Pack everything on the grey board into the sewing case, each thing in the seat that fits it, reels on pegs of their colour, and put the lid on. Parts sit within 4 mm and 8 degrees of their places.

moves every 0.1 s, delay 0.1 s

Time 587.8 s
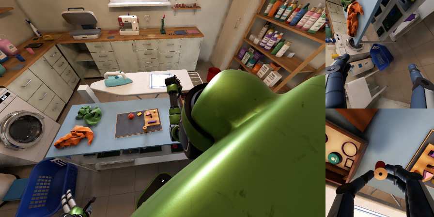C552 R538672417499600499422498437022t500480645i512520646m488519646e530645325 L400675243441569542556572459126t500575645i512426647m488426647e490647177 E452552

R568498535501502500500
R568499535501502500500
R568500535501502500500
R568501535500502500500
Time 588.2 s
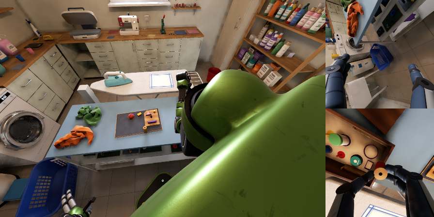C552 R556672427499600499421498438022t500480645i512520646m488519646e535641332 L400675243441569542556572459126t500575645i512426647m488426647e489647177 E452552

R568504535
R567507534501502500500
R564512532501502499500
R558518530
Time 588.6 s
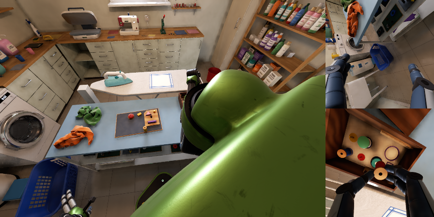C552 R576674438498600498420498440022t500480645i512520646m488519646e544632343 L400675243441569542556572459126t500575645i512426647m488426647e489647177 E452552

R546523524
R533527517501501500500
R520526509
R509523504
